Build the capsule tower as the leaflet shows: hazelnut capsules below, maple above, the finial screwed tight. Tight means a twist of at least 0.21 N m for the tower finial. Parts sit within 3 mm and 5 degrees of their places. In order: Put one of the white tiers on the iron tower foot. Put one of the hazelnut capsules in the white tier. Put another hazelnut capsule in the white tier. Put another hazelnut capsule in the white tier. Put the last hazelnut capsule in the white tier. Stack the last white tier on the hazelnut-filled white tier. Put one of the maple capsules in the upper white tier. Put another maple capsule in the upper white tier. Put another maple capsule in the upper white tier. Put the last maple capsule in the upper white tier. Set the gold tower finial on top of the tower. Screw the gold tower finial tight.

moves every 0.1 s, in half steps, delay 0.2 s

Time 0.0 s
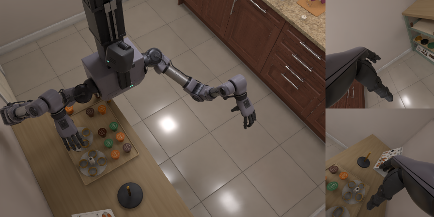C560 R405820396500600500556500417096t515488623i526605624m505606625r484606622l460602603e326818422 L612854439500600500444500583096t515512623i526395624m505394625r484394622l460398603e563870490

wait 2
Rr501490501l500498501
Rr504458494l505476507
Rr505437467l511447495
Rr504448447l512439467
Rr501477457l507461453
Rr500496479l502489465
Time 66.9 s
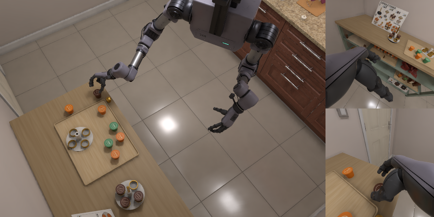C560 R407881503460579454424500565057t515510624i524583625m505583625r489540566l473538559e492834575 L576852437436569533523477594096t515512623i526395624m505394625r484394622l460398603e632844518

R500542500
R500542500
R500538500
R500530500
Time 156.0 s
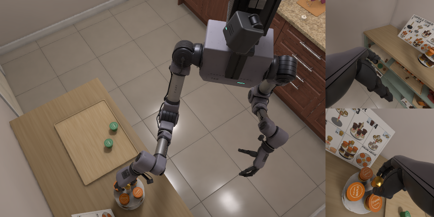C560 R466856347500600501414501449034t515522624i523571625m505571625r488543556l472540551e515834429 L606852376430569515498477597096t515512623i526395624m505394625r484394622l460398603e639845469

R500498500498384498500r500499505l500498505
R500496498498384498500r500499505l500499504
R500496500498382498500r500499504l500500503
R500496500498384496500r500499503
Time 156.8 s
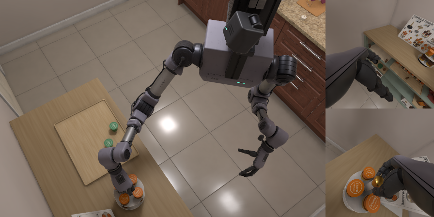C560 R466856347499600501567501426034t515522624i523571625m505571625r489540566l473538559e483824436 L606852376430569515498477597096t515512623i526395624m505394625r484394622l460398603e639844469

R502496498500406498500
R502494498500424500500
R502496500502448500500
R504496500502476500500
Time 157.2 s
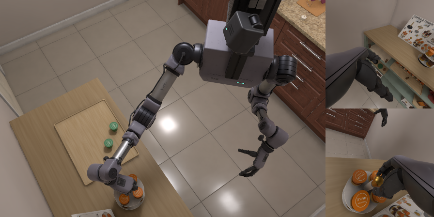C560 R466856347500600499600500491034t515522624i523571625m505571625r489540566l473538559e485807414 L606852376430569515498477597096t515512623i526395624m505394625r484394622l460398603e639844469

R502498500
hold
hold
Rt500504500i500498500m500497500
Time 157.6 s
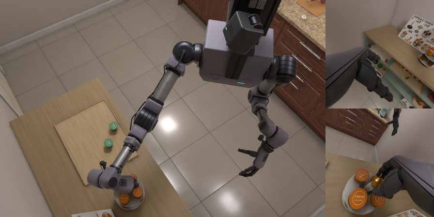C560 R466856347500600500600500507034t515522624i523571625m505571625r489540566l473538559e488796405 L606852376430569515498477597096t515512623i526395624m505394625r484394622l460398603e639844469

R500498500500504500500t500506500i500496500m500495500
R500498498500508500500
R498498500500512500500t501500500i500496500m500495500
R498500498500532500500t501502499i500501500m500499500
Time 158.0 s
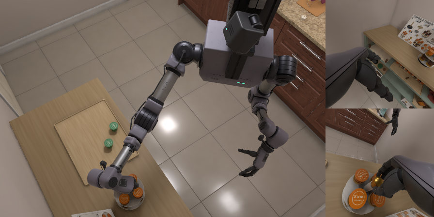C560 R466855347500600500600500505028t515525625i522568625m505568625r489540566l473538559e488797405 L606852376430569515498477597096t515512623i526395624m505394625r484394622l460398603e639844469

R498500498500556502500t501510498i500497500m500497499r500500499
R498500500498580500500t501518495i499493498m500495497r500500497l500500498
R500500502498598500500t502521494i499489497m500492496
R502500502498610500500t502519494r500500497l500500497
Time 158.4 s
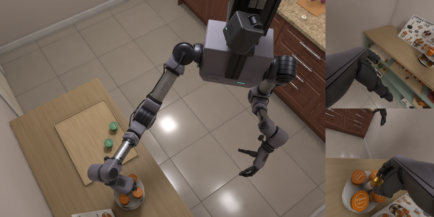C560 R466855347499600501597501475025t514527624i522569626m505566625r489540565l473538559e486806413 L606852376430569515498477597096t515512623i526395624m505394625r484394622l460398603e639845469

R502500500498614498500i499488497m500492497r500500497
R502500500498614498500t504519494i499489497l500500498
R502500498498612500500r500500497l500500498
R504500498496612500500
